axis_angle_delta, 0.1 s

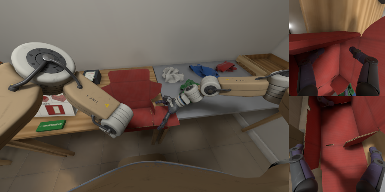R 364 -119 853, 0 69 -73, 98 -14 -13, 126, tips 0 -92 134, 0 92 135. L 391 92 856, 63 4 -78, 78 4 63, 68, tips 0 42 146, 0 -42 147. Base. Head -7 51. Camera 97 -11 1371, 63 -8 -78, -12 -99 0

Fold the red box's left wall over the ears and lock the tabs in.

right position: 0.1 0.3 0.3; rotation: 0.62 0.78 0.00 1.5; thumb: 0.0 -0.9 -0.8; index: 0.0 1.0 -0.6
left position: 0.0 0.0 0.0; gripper: 6.8; thumb: 0.0 0.0 0.0; index: 0.0 0.0 0.0
base: 0.0 0.0 0.0
